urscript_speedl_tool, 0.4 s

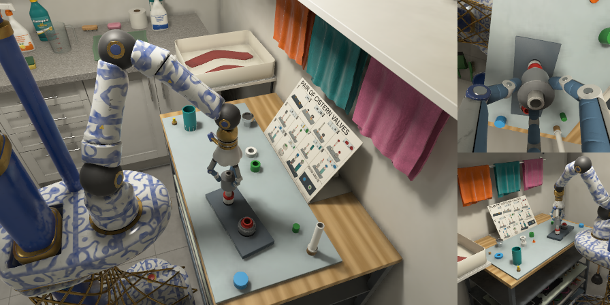R -1 809 717, 0 100 0, 99 0 12, 45, tips 0 -29 146, 28 16 146, -27 16 146. Base. Camera 1815, 0 70 72, 100 0 0

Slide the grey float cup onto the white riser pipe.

speedl(in_tool([0.001, -0.002, 0.091, 0.00, 0.00, 0.00]), a=5)
rq_move(200)
set_thumb([0.000, 0.000, 0.000])
set_index([0.000, 0.000, 0.000])
set_middle([0.000, 0.000, 0.000])
set_base([0.000, 0.000, 0.000])
